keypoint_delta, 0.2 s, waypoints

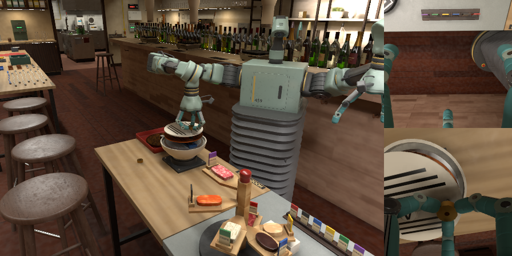R -1 443 1089, 0 100 0, -17 0 -99, 22, tips 0 -20 132, 16 9 131, -16 9 132. L 483 270 705, 0 100 0, -89 0 46, 142, tips 0 82 147, 71 -41 147, -71 -41 147. Base. Camera 1411, 0 37 93, 100 0 0

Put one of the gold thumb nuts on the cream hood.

R500505500497500485502500515t500505497i495496497m506496496 B500500500
